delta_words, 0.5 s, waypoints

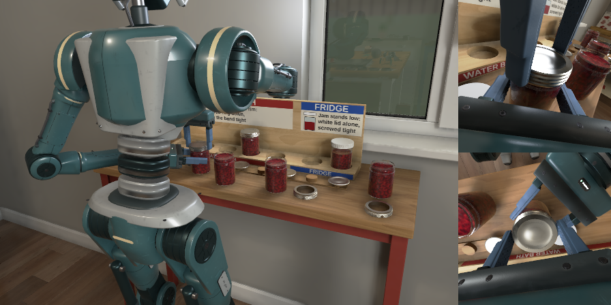R -125 426 1199, -1 100 -1, -91 0 42, 72. L -116 473 1201, 97 18 18, 19 1 -98, 68. Base. Camera 531, -2 36 93, 100 5 0

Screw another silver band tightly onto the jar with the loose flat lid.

R right 2 down 2 away 2 cw 59 tipright 1 close 10 L left 1 up 2 near 1 ccw 7 close 10
